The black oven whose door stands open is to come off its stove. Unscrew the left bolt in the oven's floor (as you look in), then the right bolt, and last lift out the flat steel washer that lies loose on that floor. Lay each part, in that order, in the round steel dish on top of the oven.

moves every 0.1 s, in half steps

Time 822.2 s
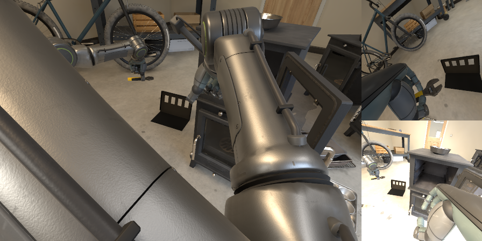C537 R513564365466591526560500580011t521535628i521576630m508552589r488548578l474546571e513539247 L450621512500600500525500403004t520462629i522433630m508447574r488448566l474450560e389560431

R498506499e500512504 L498506499e503504503
R498516499e500522504 L498514499e503514503
R498524499e501530503 L498524499e503524503
R498532499e501538503 L500532500e503532503
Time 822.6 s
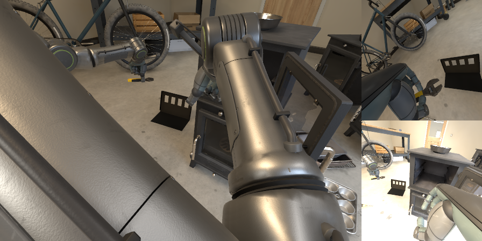C537 R513566365466591525560500580011t521535628i521576630m508552589r488548578l474546571e513542247 L450623512500600500525500403004t520462629i522433630m508447574r488448566l474450560e389562431

R498540499e501546503 L498540499e503540503
R498550499e499556504 L498548499e503546503
R498558499e494564504 L498556499e503550503
R498564499e490572505 L498564499e505550504
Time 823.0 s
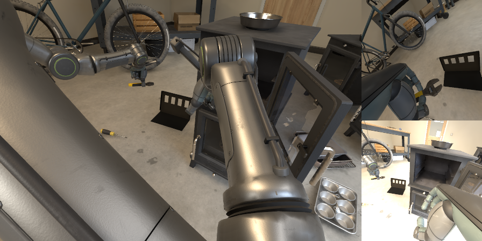C537 R513574365466591526560500580011t521535628i521576630m508552589r488548578l474546571e513549247 L450631512500600500525500403004t520462629i522433630m508447574r488448566l474450560e389569431

R498560499e494568504 L500560500e505550504
R498558499e496566505 L498556499e503552503
R500554500500500500500e500560504 L498552499e503552503
R498554499e500560504 L498552499e503552503
